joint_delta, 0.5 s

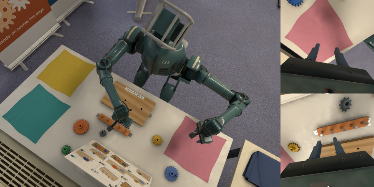R joints 101 1 -91 57 -80 95 56, 535 23 915, -1 1 -100, 0 -100 -1, 39. L joints 115 80 -94 104 -80 108 -29, 382 427 955, 1 0 -100, -81 -58 0, 50. Torso joints 258. Base. Camera 763 208 1955, -39 -17 -90, -51 86 6

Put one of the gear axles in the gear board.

R478453490440488482484496 B500500500
